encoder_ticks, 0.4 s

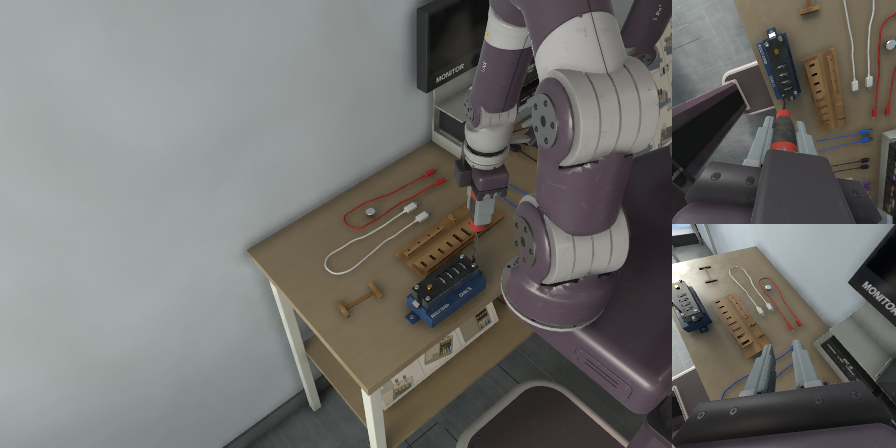R joints 27 9 56 106 99 46 -11, 409 -192 218, 52 53 -67, 84 -45 29, 26. L joints -27 7 33 124 1 16 88, 289 71 219, 0 0 -100, 88 -48 1, 30. Torso joints 814. Base. Camera -156 618 940, 60 -34 -73, -59 -80 -11
2358,2150,2679,3256,3169,2566,1924,26,1742,2124,2429,3457,2056,2226,3046,30,814,0,0,2048

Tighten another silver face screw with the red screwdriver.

2358,2150,2680,3256,3169,2566,1924,26,1740,2128,2428,3459,2049,2222,3682,0,814,0,0,2048
